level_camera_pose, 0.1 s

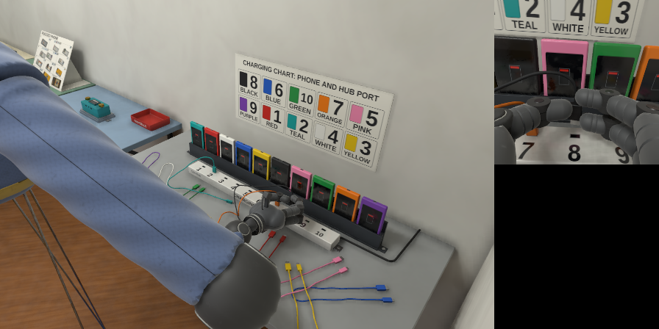R 150 725 911, 65 15 75, 75 0 -66, 5, tips 0 -17 159, 15 8 161, -15 14 160. Base. Camera 1661, 0 54 84, 100 -1 0
R537681478565515575575500434005t500500500i500500500m500500500 B500500500

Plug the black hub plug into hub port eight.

R537681478565515575575500434000t500512494i500490493m500492496
